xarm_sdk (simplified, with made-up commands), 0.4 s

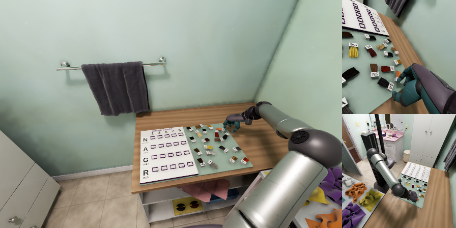R 604 -265 53, 0 0 -100, 73 68 0, 16, tips 15 25 124, 15 68 125, 7 43 74, -10 40 66, -22 39 60. Base. Camera 29 145 639, 79 -6 -61, -7 -100 0
arm.set_servo_cartesian([604.0, -265.4, 52.7, 179.9, 0.0, 132.8])
arm.set_gripper_position(142)
arm.move_thumb(15.0, 24.9, 124.0)
arm.move_index(15.3, 68.4, 125.2)
arm.move_middle(6.6, 43.3, 74.4)
arm.move_ring(-10.0, 40.0, 66.1)
arm.move_little(-21.6, 39.0, 59.6)
base.move(0.0, 0.0, 0.0)

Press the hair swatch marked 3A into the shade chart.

arm.set_servo_cartesian([601.3, -262.5, 45.4, 179.9, -0.1, 132.3])
arm.set_gripper_position(140)
arm.move_thumb(15.7, 25.1, 124.1)
arm.move_index(15.2, 68.9, 125.0)
arm.move_middle(6.6, 43.2, 74.5)
arm.move_ring(-10.0, 40.0, 66.2)
arm.move_little(-21.0, 39.0, 58.8)
